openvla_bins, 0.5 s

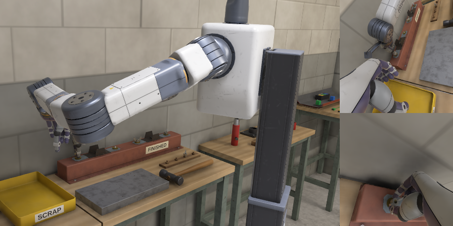R -383 167 1520, -5 97 25, -40 -25 88, 5, tips 14 31 124, 16 58 125, 7 44 67, -10 41 60, -22 41 54. L -360 101 1217, -5 96 26, -2 26 -97, 64, tips 15 -8 124, 21 -86 126, 4 -86 126, -13 -86 122, -28 -88 109. Base. Camera 669, 5 -96 -26

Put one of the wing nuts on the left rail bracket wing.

129 125 127 128 138 131 0 128 128 128 128 128 128 128 128 128 128 128 128 128 128 128 128 128 128 128 128 128 169 128 128 128 128 128 128 128 128 128 128 128 128 128 128 128 128 128 128
